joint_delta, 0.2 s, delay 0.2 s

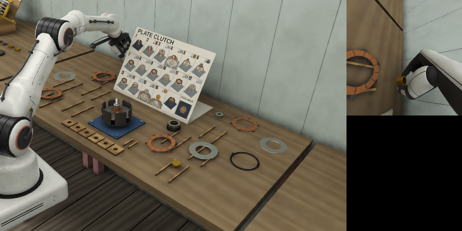R joints -27 47 59 -1 33 -60, 830 389 57, 43 -20 -88, 44 90 1, 13, tips 21 42 176, 22 89 178, 9 64 89, -14 61 79, -31 60 72. Torso joints 391. Base. Camera -289 -957 802, 64 57 -51, 70 -71 7

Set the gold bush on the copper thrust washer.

R481302761375426705487t501512497i501489497m500500500r500500499l501500500 B500500500
